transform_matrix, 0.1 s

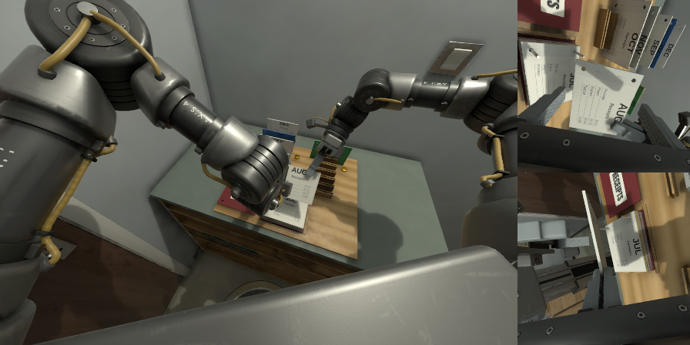R 430 -232 191, -43 60 -67, 61 -35 -71, 3. L 415 -140 187, 54 -47 -70, 61 -35 71, 110. Base. Camera 125 -14 613, 62 -11 -78, -18 -98 0
right matrix: 0.665 0.612 -0.428 0.430 0.715 -0.355 0.603 -0.232 0.217 -0.707 -0.673 0.191; gripper: 0.003
left matrix: 0.580 0.612 0.538 0.415 0.809 -0.350 -0.473 -0.140 -0.102 0.709 -0.698 0.187; gripper: 0.110
base: 0.000 0.000 0.000

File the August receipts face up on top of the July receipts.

right matrix: 0.664 0.613 -0.427 0.430 0.715 -0.355 0.603 -0.232 0.218 -0.706 -0.674 0.191; gripper: 0.000
left matrix: 0.580 0.611 0.539 0.420 0.809 -0.356 -0.467 -0.142 -0.094 0.707 -0.701 0.182
